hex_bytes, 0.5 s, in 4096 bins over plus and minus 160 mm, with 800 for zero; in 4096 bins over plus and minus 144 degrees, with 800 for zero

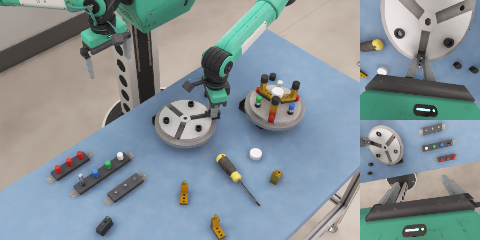R -196 778 897, 0 100 0, -75 0 -66, 110. L 101 1026 951, -1 100 0, -21 0 98, 18. Base. Camera 1116, 0 75 66, 100 0 0

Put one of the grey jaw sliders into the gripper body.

8008008008008008000008A98037FF800800800FFD800800800
